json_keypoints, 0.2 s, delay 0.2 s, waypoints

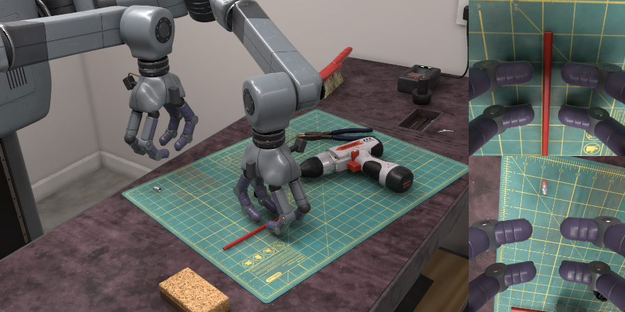R 462 140 108, -1 0 -100, 0 100 0, 22, tips 22 -21 156, 22 21 156, -22 20 156, -22 -20 156. L 709 174 7, 0 1 -100, 98 -21 0, 22, tips 22 21 156, 22 -21 156, -22 -21 156, -22 21 156. Camera 1252 -571 654, -57 67 -47, 78 62 -6
{"right": {"points": [462.5, 140.7, 228.5, 461.7, 119.1, 108.6, 461.7, 161.2, 108.4], "thumb": [21.8, -20.7, 156.0], "index": [22.1, 20.7, 156.0], "middle": [-22.1, 20.3, 155.9], "ring": [-22.1, -20.0, 155.9]}, "left": {"points": [709.3, 172.9, 127.5, 729.7, 169.3, 7.4, 688.7, 178.1, 7.5], "thumb": [22.0, 20.5, 156.3], "index": [22.1, -20.6, 156.3], "middle": [-22.1, -20.6, 156.2], "ring": [-22.1, 20.6, 156.3]}}

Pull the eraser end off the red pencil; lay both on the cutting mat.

{"right": {"points": [462.3, 140.6, 228.5, 461.5, 118.9, 108.6, 461.5, 161.3, 108.5], "thumb": [21.8, -21.4, 156.0], "index": [22.1, 20.8, 155.9], "middle": [-22.1, 19.6, 155.4], "ring": [-22.1, -20.3, 156.0]}, "left": {"points": [708.9, 173.9, 187.2, 730.2, 169.5, 67.3, 689.2, 178.0, 67.0], "thumb": [22.0, 20.4, 156.3], "index": [22.1, -20.7, 156.2], "middle": [-22.1, -21.0, 156.1], "ring": [-22.1, 20.5, 156.4]}}
